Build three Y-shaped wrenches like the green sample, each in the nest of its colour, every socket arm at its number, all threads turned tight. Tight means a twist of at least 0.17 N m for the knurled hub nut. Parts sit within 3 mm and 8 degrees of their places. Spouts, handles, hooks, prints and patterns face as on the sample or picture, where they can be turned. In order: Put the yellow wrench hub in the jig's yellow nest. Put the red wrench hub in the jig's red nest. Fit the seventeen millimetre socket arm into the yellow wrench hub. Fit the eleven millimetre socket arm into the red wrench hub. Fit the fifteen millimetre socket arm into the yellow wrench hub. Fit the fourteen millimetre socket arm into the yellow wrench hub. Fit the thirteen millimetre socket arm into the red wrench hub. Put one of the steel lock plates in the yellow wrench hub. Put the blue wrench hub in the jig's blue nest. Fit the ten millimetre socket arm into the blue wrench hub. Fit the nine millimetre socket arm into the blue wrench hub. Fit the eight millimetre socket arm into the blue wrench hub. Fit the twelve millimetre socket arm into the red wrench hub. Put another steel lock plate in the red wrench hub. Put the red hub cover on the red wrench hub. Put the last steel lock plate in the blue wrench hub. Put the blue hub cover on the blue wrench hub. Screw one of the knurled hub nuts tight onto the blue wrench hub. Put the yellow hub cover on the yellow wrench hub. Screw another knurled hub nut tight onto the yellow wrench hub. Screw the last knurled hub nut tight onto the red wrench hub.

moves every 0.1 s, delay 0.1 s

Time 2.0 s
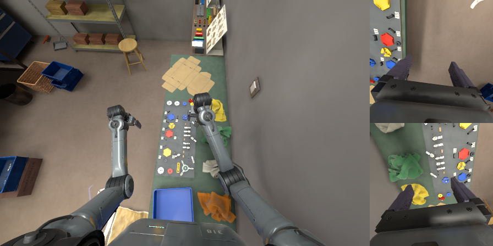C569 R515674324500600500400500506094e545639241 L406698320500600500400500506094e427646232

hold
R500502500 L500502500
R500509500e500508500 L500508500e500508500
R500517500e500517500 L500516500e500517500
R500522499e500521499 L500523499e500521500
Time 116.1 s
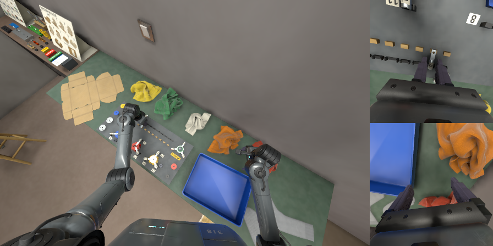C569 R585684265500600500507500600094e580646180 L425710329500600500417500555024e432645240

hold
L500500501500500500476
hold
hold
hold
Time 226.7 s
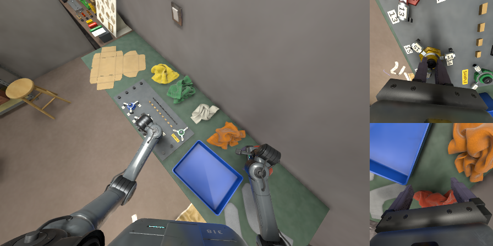C568 R584683265500600500507500600094e579645180 L447705309500600500597500523023e433648232

L500500500500545500500
L500500500500552500500
L500500500500555500500
L500500500500555500500
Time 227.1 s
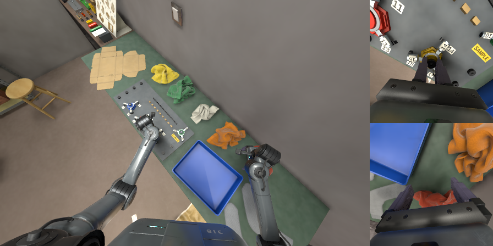C568 R584684265500600500507500600094e579645180 L447705309500600500582500443023e434649226

L500500500500555500500
L500500500500555500500
L500500501500555500500
L500500501500555500500
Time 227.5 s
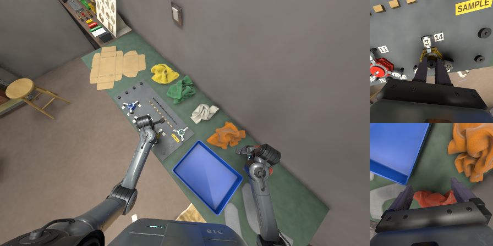C568 R584683265500600500507500600094e579645180 L447705309500600500521500402023e434650222

L500500501500556500500
L500500501500556500500
L500500501500555500500
L500500501500555500500
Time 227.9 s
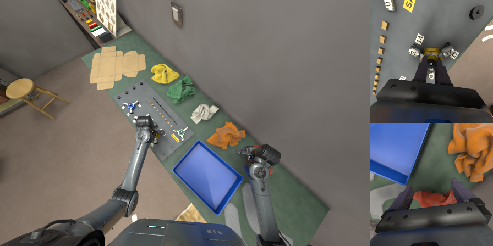C568 R584684265500600500507500600094e579645180 L447705309500600499431500427023e436650220

L500500501500555500500
L500500501501556500500
L500500501501556500500
L500500501500555500500
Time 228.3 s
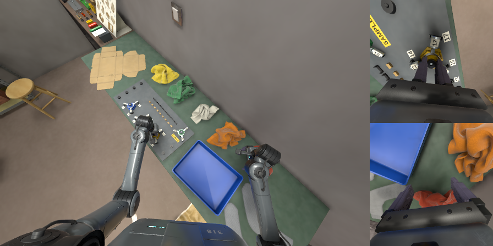C568 R584684265500600500507500600094e579645180 L447705309500600500400500494023e438650219

L500500501500555500500
L500500501500555500500
L500500501500555500500
L500500501500555500500e506498511
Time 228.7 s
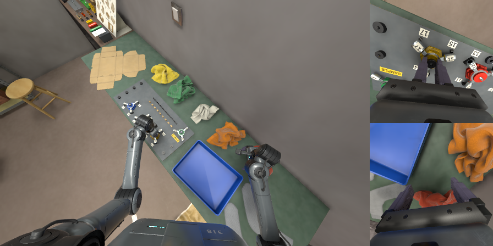C568 R584684265500600500507500600094e579645180 L447705309500600500430500571023e440650221

L500500501500556500500
L500500501500556500500
L500500501500555500500
L500500500500555500500
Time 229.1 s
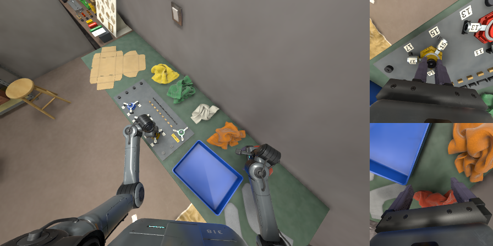C568 R584683265500600500507500600094e579645180 L447705309500600500509500600023e442649226

L500500500500555500500e502498507
L500500501500555500500e500499503
L500500500500556500500e499500500
L500500500500556500500e499500500
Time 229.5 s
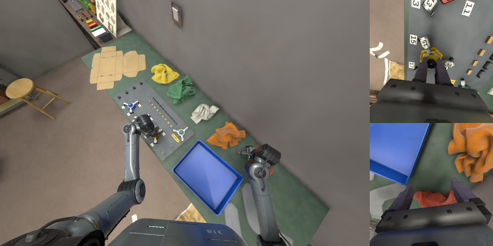C568 R584683265500600500507500600094e579645180 L447705309500600500581500559023e443648229

L500500500500555500500e500500500
L500500500500553500500e500500500
L500500500500545500500
L500500500500534500510e500500501
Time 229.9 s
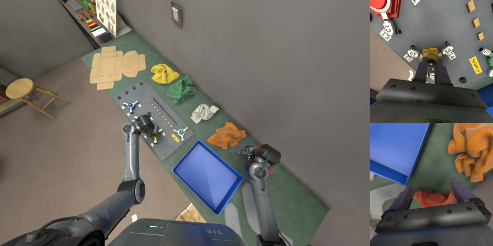C568 R584684265500600500507500600094e579645180 L447705309500600500598500481023e443648229

L500500501500518500508
L500500500500506500500
hold
hold
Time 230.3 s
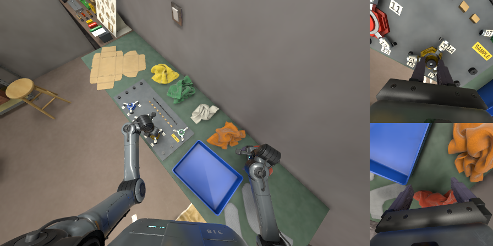C568 R584684265500600500507500600094e579645180 L447705309500600500591500458031e443648229

hold
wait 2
L500500501500483500500
L500500500500465500500
L500500499500454500500
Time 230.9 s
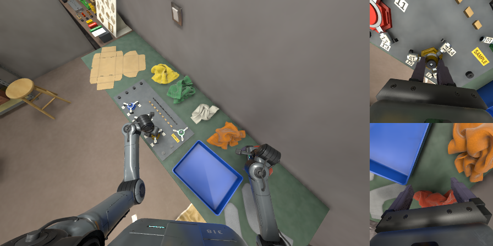C568 R584684265500600500507500600094e579645180 L447705309500600500597500475031e443648229

L500500500500448500500
L500500501500445500500
L500500500500445500500
L500500500500445500500
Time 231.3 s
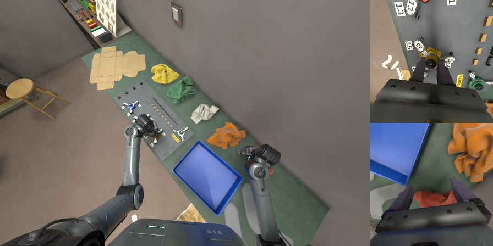C568 R584684265500600500507500600094e579645180 L447705309500600500585500553031e442649224

L500500500500445500500
L500500500500445501500
L500500500500444501500
L499500500500444500500
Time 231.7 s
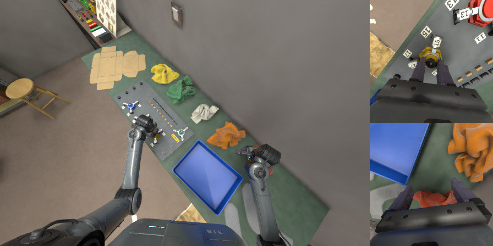C568 R584684265500600500507500600094e579645180 L447705309500600500516500599031e440650221

L500500500500445500500
L500500500500445500500
L500500500500445500500
L500500500500445501500
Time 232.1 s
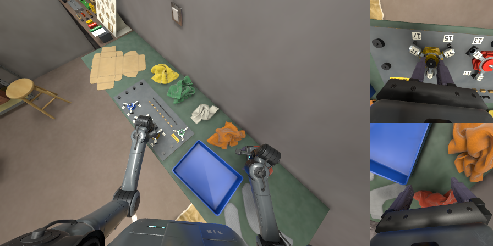C568 R584684265500600500507500600094e579645180 L447705309501600500428501569031e438650219

L500500500500445501500
L500500500500444500500
L500500500500444500500
L500500500500445500500
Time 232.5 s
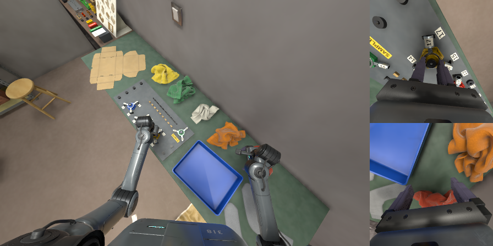C568 R584684265500600500507500600094e579645180 L447705309500600500400500500031e436650220

L500500501500445500500
L500500500500445500500e496498512
L500500500500445500500
L500500500500445500500
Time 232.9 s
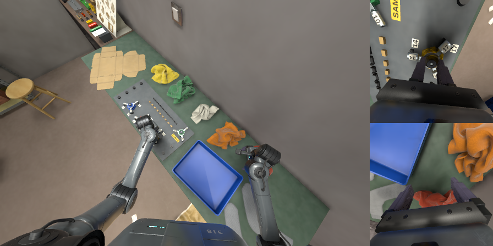C568 R584684265500600500507500600094e579645180 L447705309500600500434500425031e435650223

L500500500500445500500
L500500500499445500500
L500500500499444500500e497498511
L500500500500444501500e498499504
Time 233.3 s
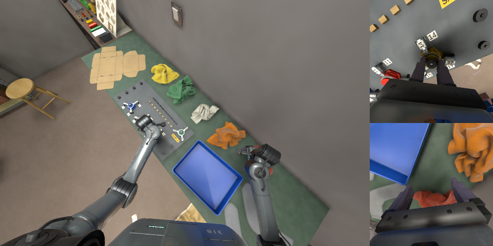C568 R584684265500600500507500600094e579645180 L447705309500600500514500401031e434648229

L500500499500445500500e499500500
L500500500500445500500e500500500
L500500501500445500500e500500500
L499500500500445500500e500500499
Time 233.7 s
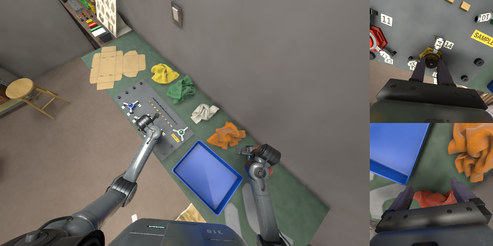C568 R584683265500600500507500600094e579645180 L447705309500600500584500445031e433648230

L500500499500446500500e500500499
L500500500500455500500
L500500501500466500469e500499503
L500499501500482500500
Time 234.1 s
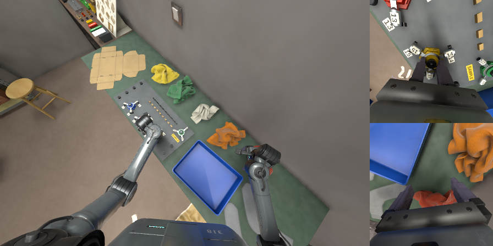C568 R584683265500600500507500600094e579645180 L447705309500600500599500517031e434648231

L500500499500495500500
hold
hold
hold
hold
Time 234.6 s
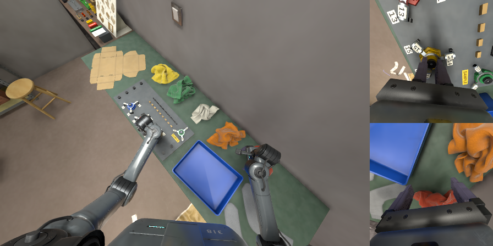C568 R584683265500600500507500600094e579645180 L447705309500600500596500526023e433648231

hold
L500500500500516500500
L500500500500534500500
L500500500500545500500
L500500500500551500500
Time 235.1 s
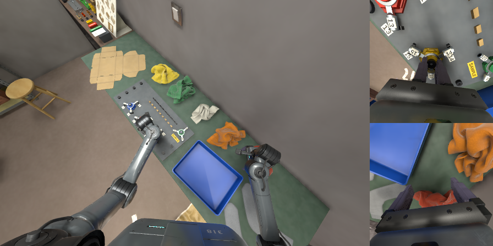C568 R584683265500600500507500600094e579645180 L447705309500600500600500492023e434648229

L500500500500554500500
L500500500500555500500
L500500500500555500500
L500500500500554500500
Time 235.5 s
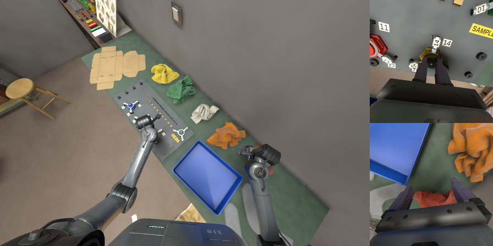C568 R584683265500600500507500600094e579645180 L447705309500600500561500421023e434649224

L500500500500554500500
L499500501500554500500
L499500501500555500500
L500500501501555500500
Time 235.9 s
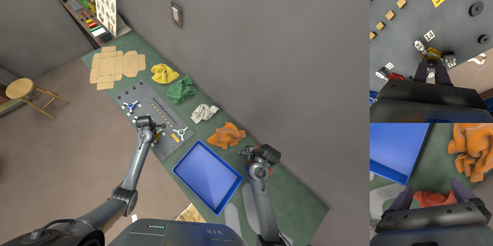C568 R584683265500600500507500600094e579645180 L447705309500600499481499402023e435650221

L500501501501554500500
L499500501500554500500
L500500501500554500500
L500501502500554500500
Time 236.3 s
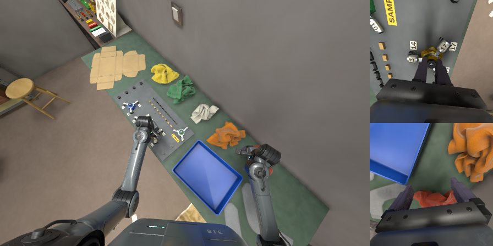C568 R584683265500600500507500600094e579645180 L447705309500600500414500449023e437650219

L500501502500555500500
L500501501500555500500
L500501501501554500500
L500501501500554500500
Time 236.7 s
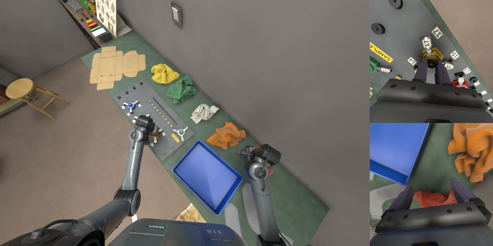C568 R584683265500600500507500600094e579645180 L447705309500600500405500531023e439650220

L500501501500554500500
L500501501500555500500e506498512
L500501501500555500500
L501501501500554500500
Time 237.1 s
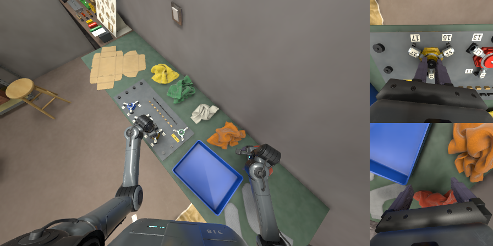C568 R584683265500600500507500600094e579645180 L447705309500600500470500595023e442649225

L501501501500554500500
L501501501500555500500
L501501501500555500500e500498507
L501501501500556500500e499499501
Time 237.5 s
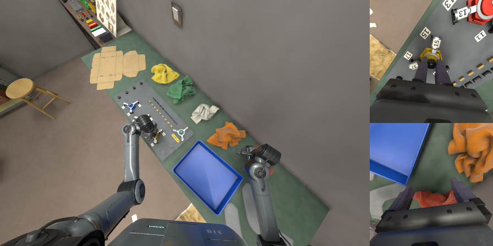C568 R584683265500600500507500600094e579645180 L447705309500600500541500591023e443648228

L501501501500557500500e498500500
L501501500500556500500e499499501
L501501500500547500500e499499501
L501501501500536500500
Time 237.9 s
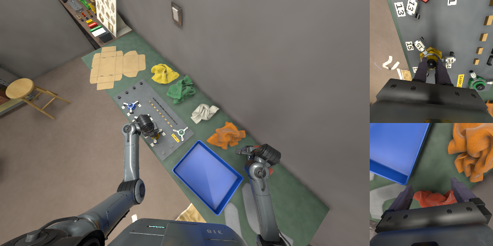C568 R584683265500600500507500600094e579645180 L447705309500600500596500528024e443648229

L501501500500522500500
hold
hold
L501501500500502500510
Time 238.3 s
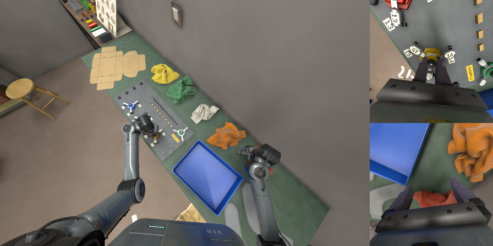C568 R584684265500600500507500600094e579645180 L447705309500600500599500511023e443648230

L501501500500502500508
hold
hold
hold
hold
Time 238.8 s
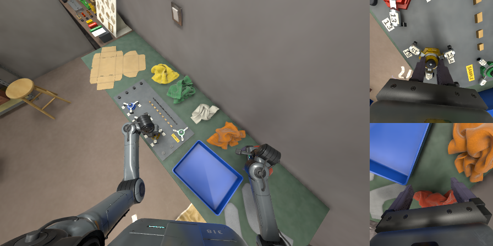C568 R584683265500600500507500600094e579645180 L448706309500600500599500510031e443648230

L499499501
hold
hold
hold
L499494501500498500500e508500497
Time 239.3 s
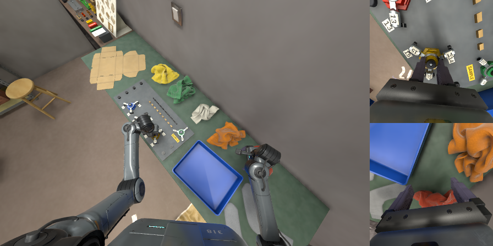C568 R584683265500600500507500600094e579645180 L447705309500600500600500509031e443648230

L497487502500495500503e514500496
L491484505500485500500e513498500
L482483510500473500500e506497505
L473489516500462500500e493498509
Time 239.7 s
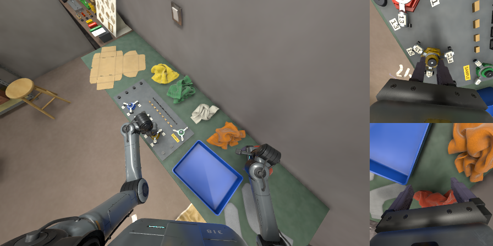C568 R584683265500600500507500600094e579645180 L445701310500600500598500521031e447648229

L468497519500454500500e482499511
L465500520500449500500e477499511
L465499521500448500500
L465500521500448500500
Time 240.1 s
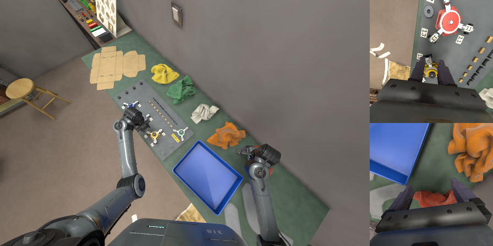C568 R584684265500600500507500600094e579645180 L432698318500600500563500578034e441647234

L466500521500449501500
L468500520500452501500
L471500518501457501500
L478504513501468500500
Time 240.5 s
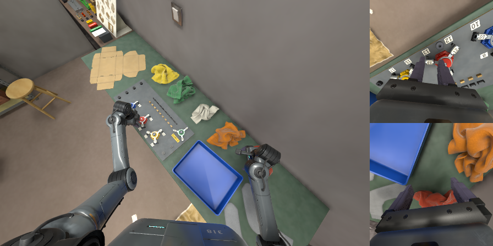C568 R584684265500600500507500600094e579645180 L417698328500600499490501599034e432645241

L487508507500481500500
L495510503500491500500
L499510500
L500506500
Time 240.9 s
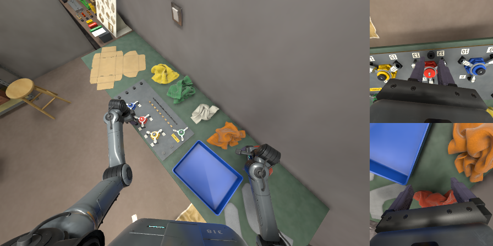C568 R584684265500600500507500600094e579645180 L410701332501600500456501590034e428643244

L500502500
hold
hold
hold
